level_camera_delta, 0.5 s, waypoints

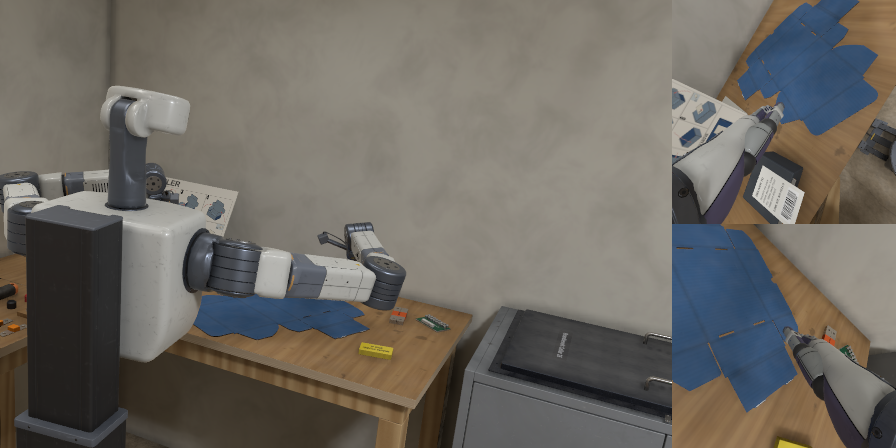R 105 705 1788, -12 96 -27, 30 29 91, 28, tips 55 104 75, 26 140 101, 4 153 102, -17 145 97, -39 120 89. L -410 623 1816, -25 95 -21, -69 -32 -65, 30, tips 55 -104 74, 26 -144 96, 5 -153 102, -17 -145 98, -39 -120 88. Base. Camera 1630, 3 26 97, 99 -10 0

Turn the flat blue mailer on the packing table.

R500514500500500500501i501503496m500500500r500500500l499502497 L490582489489521506501i500500500m500500500r500500500l500498497 B500500500
